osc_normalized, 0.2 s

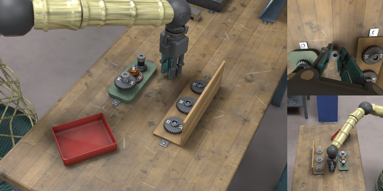R 835 220 34, 0 -1 -100, 95 -32 1, 24. Base. Camera 1270 -795 1042, -33 61 -72, 87 49 2

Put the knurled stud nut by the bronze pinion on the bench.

[0.000, 0.002, -0.067, 0.001, 0.000, -0.042, 0.99, 0.000, 0.000, 0.000]
